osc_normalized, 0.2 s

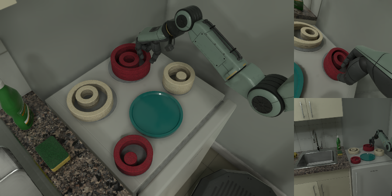R 739 -78 951, 5 1 -100, 99 11 5, 14, tips 19 33 149, 21 79 150, 8 52 90, -14 48 80. Base. Camera 358 485 1614, 32 -49 -81, -81 -59 3

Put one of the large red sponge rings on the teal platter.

[0.003, -0.001, -0.019, 0.000, 0.000, 0.000, 0.76, 0.000, 0.000, 0.000, 0.000, 0.000, 0.000, 0.000, 0.000, 0.000, 0.000, 0.000, 0.000, 0.000, 0.000, 0.000]
